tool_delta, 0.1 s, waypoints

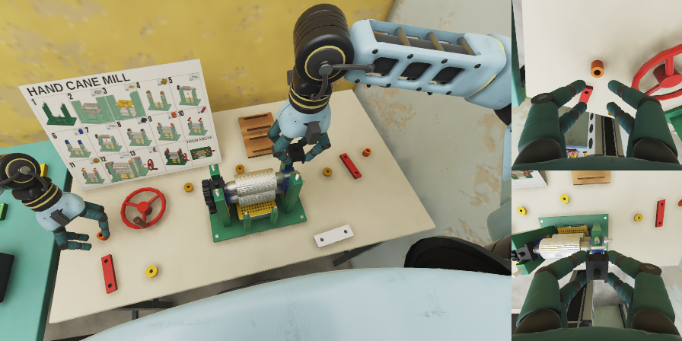R 79 396 273, 0 100 0, 98 0 19, 24, tips 19 -20 130, 19 21 130, -19 20 130, -19 -20 130. L -396 590 157, 26 93 -28, 73 0 68, 29, tips 18 23 131, 19 -23 131, -19 -23 131, -19 23 131. Base. Camera 651, 0 87 50, 100 0 0

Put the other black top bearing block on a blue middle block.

R497500512500500497486t500514495i500477491m500477491r500522491 L501500500t500500501i500500500m500500500r500501500 B500500500
